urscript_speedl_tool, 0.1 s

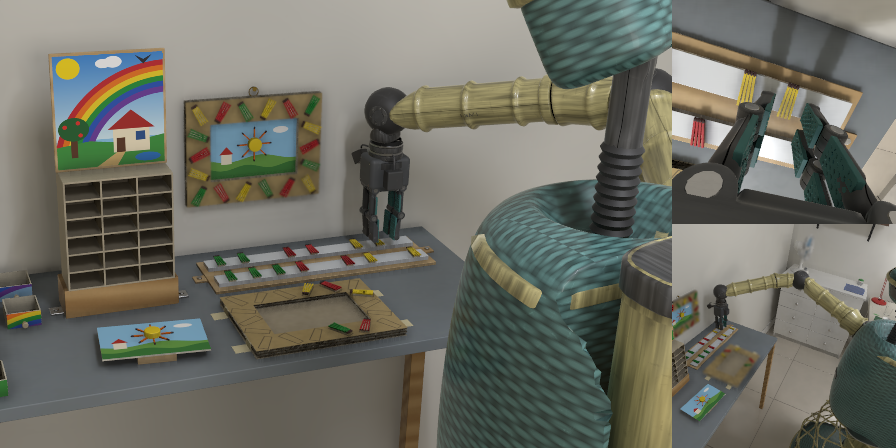R 117 809 1971, 0 100 -1, 93 1 38, 30. Base. Camera 1641, 1 38 93, 100 -4 0

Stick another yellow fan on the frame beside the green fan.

speedl(in_tool([-0.002, 0.000, 0.053, 0.00, 0.00, 0.00]), a=5)
rq_move(187)
set_base([0.000, 0.000, 0.00])
